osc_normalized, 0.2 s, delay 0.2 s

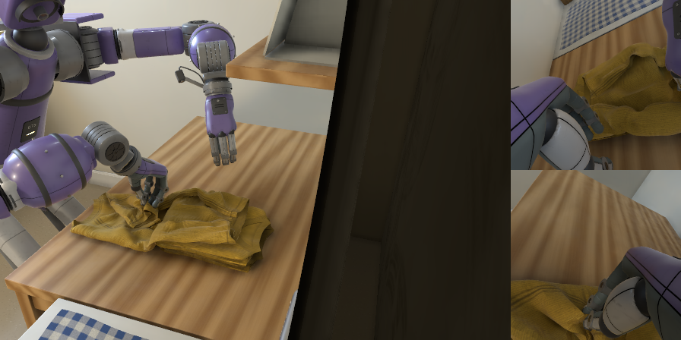R 417 -37 43, -8 2 -100, 25 97 0, 0, tips 15 39 125, 22 49 125, 5 48 126, -12 47 122. L 554 70 143, 0 18 -98, -52 84 15, 30, tips 15 -24 124, 21 -69 126, 4 -69 126, -12 -70 122. Base. Camera 955 -708 592, -32 81 -49, 92 38 3

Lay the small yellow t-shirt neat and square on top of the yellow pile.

[0.001, 0.038, 0.090, 0.052, -0.005, 0.000, 1.00, 0.000, 0.000, 0.000, 0.000, 0.000, 0.000, 0.000, 0.000, 0.000, 0.000, 0.000, 0.000, 0.014, 0.027, -0.006, -0.008, 0.000, 0.001, 0.38, 0.000, 0.000, 0.000, 0.000, 0.000, 0.000, 0.000, 0.000, 0.000, 0.000, 0.000, 0.000, 0.000, 0.000, 0.000]
